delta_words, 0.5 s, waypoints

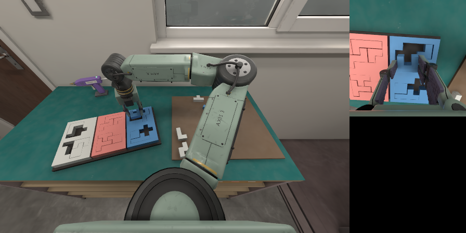R -203 436 396, -4 99 11, 94 0 33, 49. Base. Head 0 50. Camera 517, 0 77 64, 100 0 0

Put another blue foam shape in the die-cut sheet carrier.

R left 7 down 5 cw 4 close 1 B500500500 E501500
